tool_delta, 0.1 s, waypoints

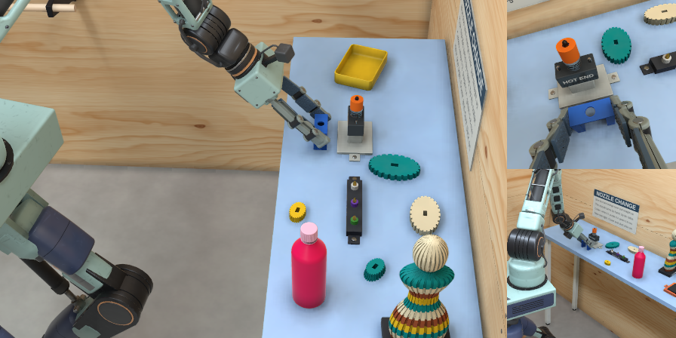R 74 971 1114, 68 73 -9, -10 -2 -99, 53. Base. Camera 1723, -3 69 72, 100 5 0

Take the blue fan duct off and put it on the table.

R500500500500499499519 B500500500
